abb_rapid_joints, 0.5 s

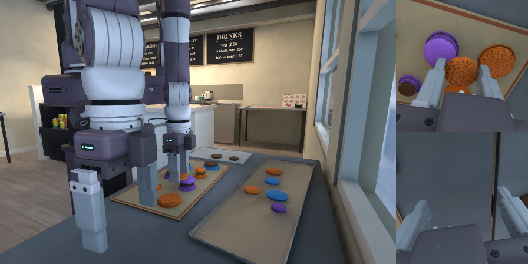R joints 39 40 18 122 -9 -1 -30, 285 -375 121, 1 0 -100, 0 -100 0, 94. L joints -59 44 34 102 4 0 55, 218 -78 59, 0 0 -100, 0 -100 0, 44. Torso joints 806. Base. Camera 474 -580 285, -36 91 -18, 93 37 0
T_ROB_R: MoveAbsJ [39.4,39.7,18.2,122.3,-9.1,-0.9,-30.5], vmax, fine, tool0;
T_ROB_R: g_MoveTo 93.8;
T_ROB_L: MoveAbsJ [-59.4,43.6,34.3,101.9,4.3,-0.1,55.3], vmax, fine, tool0;
T_ROB_L: g_MoveTo 44.5;
Set_torso [805.6];
Set_base [0.0,0.0,0.0];

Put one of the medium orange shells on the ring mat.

T_ROB_R: MoveAbsJ [39.4,40.1,17.8,122.6,-9.4,-1.1,-30.2], vmax, fine, tool0;
T_ROB_L: MoveAbsJ [-60.7,43.2,35.1,100.7,2.4,0.8,58.5], vmax, fine, tool0;
T_ROB_L: g_MoveTo 43.1;
